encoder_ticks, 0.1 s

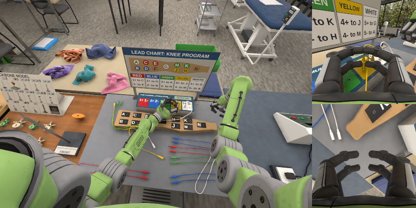R joints 17 28 4 84 67 -156 -4, 551 -340 870, 0 0 -100, 59 81 0, 20, tips 19 -18 130, 18 18 130, -18 18 130, -18 -17 130. L joints -17 -19 49 43 134 -33 -31, 598 -65 880, 77 -64 0, -64 -77 0, 0, tips 19 5 130, 18 -6 131, -18 -10 129, -18 10 129. Torso joints 706. Base. Camera 104 7 1542, 57 6 -82, 11 -99 0
2240,2371,2091,3001,2811,273,2008,20,19,-18,130,18,18,130,-18,18,130,-18,-17,130,1853,1830,2603,2538,3572,1674,1698,0,19,5,130,18,-6,131,-18,-10,129,-18,10,129,706,0,0,2048

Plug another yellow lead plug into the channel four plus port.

2239,2375,2089,2997,2808,276,2005,20,19,-18,131,18,18,131,-18,18,130,-18,-17,130,1854,1847,2574,2534,3593,1664,1678,0,19,-13,115,18,20,108,-18,16,110,-18,-16,110,706,0,0,2048
